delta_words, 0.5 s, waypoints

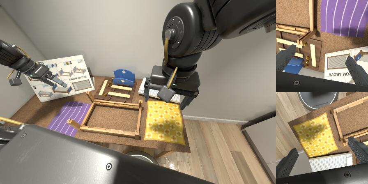R 89 261 175, 0 100 0, -97 0 26, 110. L -458 376 368, 27 95 13, -93 23 29, 110. Base. Camera 638, 0 77 64, 100 0 0

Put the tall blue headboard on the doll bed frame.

R right 0 L right 62 down 53 near 6 tipaway 4 cw 17 tipright 12
